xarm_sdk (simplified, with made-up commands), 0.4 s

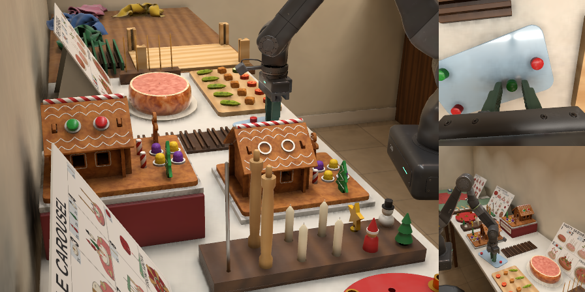R 467 -161 27, 1 0 -100, 27 -96 0, 34. Base. Camera 562 1266 580, 3 -91 -40, -100 -3 0
arm.set_servo_cartesian([467.3, -160.8, 26.6, -180.0, -0.3, 15.8])
arm.set_gripper_position(263)
base.move(0.0, 0.0, 0.0)

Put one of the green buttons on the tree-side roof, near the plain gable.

arm.set_servo_cartesian([467.2, -160.8, 26.6, -180.0, -0.4, 15.8])
arm.set_gripper_position(124)
base.move(-0.2, -0.2, 0.0)
